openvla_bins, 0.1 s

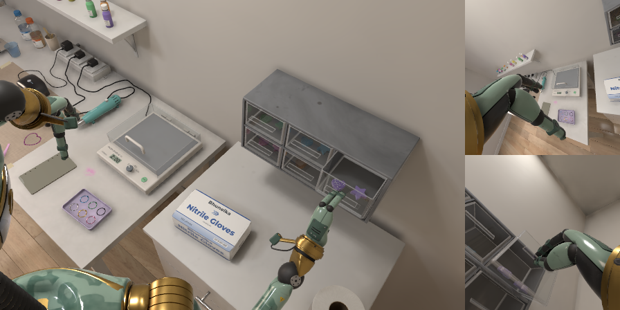R 235 95 811, 63 -50 59, 9 -71 -70, 0, tips 13 35 104, 18 45 105, 4 45 105. L -317 -39 698, 0 64 77, 9 77 -63, 81, tips 13 10 103, 18 -89 104, 3 -89 105. Camera 1838, 0 -64 -77

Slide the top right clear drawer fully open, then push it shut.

120 135 122 128 128 128 0 128 128 128 128 128 128 128 128 128 128 128 128 128 128 128 255 128 128 128 128 128 128 128 128 128
